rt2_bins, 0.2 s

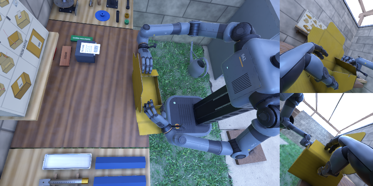R 557 -121 844, -1 77 -63, -7 63 77, 62, tips 17 8 124, 27 86 125, 6 86 124, -16 86 121. L 510 91 832, 11 -98 -13, -87 -4 -50, 83, tips 18 9 123, 27 -89 125, 6 -91 124, -17 -97 120. Base. Camera 739 360 1636, -16 -38 -91, -99 3 16

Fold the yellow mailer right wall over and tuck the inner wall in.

0 128 128 128 128 128 128 89 128 128 128 128 128 128 128 128 128 128 128 128 128 128 128 128 128 128 40 128 128 128 128 128 128 128 128 128 128 128 128 128 128 128
